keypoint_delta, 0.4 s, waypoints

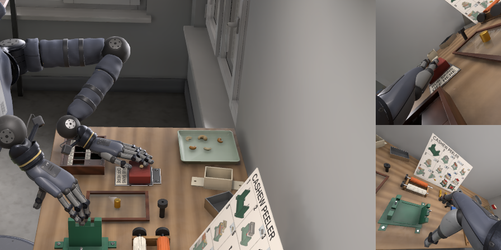R -233 906 1131, 0 100 0, 97 0 -23, 96, tips 15 -12 123, 21 106 124, 4 106 125, -13 107 122, -28 104 102. L -138 1136 1602, 39 92 -7, -91 39 16, 29, tips 56 -104 74, 27 -143 94, 4 -153 102, -17 -145 97, -40 -123 85. Base. Camera 1121, 3 51 86, 100 -6 0

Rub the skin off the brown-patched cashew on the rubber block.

R500500500 L556392477409499513409537518t500499500i500500503m500500500r500500500l500500500 B500500500
